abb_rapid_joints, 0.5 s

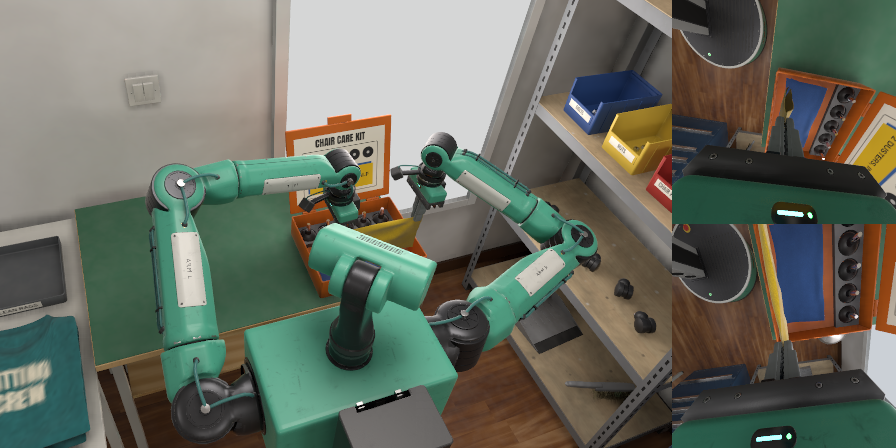R joints 87 72 -67 115 100 -105 -47, 483 -386 1066, 0 7 -100, 100 2 0, 2. L joints 116 -2 -101 88 -63 75 -4, 481 -170 1069, 0 -9 -100, 100 1 0, 2. Torso joints 601. Base. Camera -433 291 2137, 63 -31 -71, -36 -93 9
T_ROB_R: MoveAbsJ [86.6,72.2,-67.5,114.7,100.4,-104.9,-46.8], vmax, fine, tool0;
T_ROB_R: g_MoveTo 2.2;
T_ROB_L: MoveAbsJ [115.8,-2.3,-100.6,88.0,-63.2,75.2,-4.0], vmax, fine, tool0;
T_ROB_L: g_MoveTo 2.2;
Set_torso [601.2];
Set_base [0.0,0.0,0.0];

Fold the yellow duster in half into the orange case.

T_ROB_R: MoveAbsJ [84.0,73.4,-68.2,116.1,98.7,-102.2,-47.3], vmax, fine, tool0;
T_ROB_R: g_MoveTo 0.0;
T_ROB_L: MoveAbsJ [114.2,-2.6,-102.0,89.2,-64.9,73.2,-2.9], vmax, fine, tool0;
T_ROB_L: g_MoveTo 0.0;
Set_base [0.1,0.0,0.0];
